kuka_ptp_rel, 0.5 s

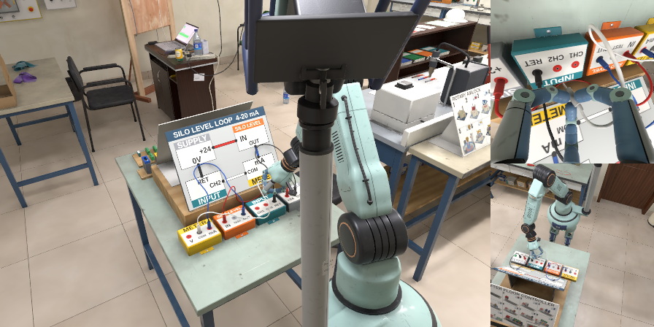R joints 18 27 121 80 29 -149, 486 -51 119, 43 33 -84, 43 75 51, 10, tips 0 -12 132, 12 5 132, -12 5 132. Torso joints 290. Base. Camera -372 534 907, 73 -42 -54, -52 -86 -2

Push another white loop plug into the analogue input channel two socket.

PTP_REL {A1 0.59, A2 5.72, A3 -1.59, A4 8.68, A5 2.14, A6 -8.15}
GRIP(0.0)
SET_thumb({thumb_x 0.0, thumb_y 2.9, thumb_z -2.2})
SET_index({index_x 0.8, index_y -0.1, index_z 2.6})
SET_middle({middle_x 0.9, middle_y -0.8, middle_z 0.2})
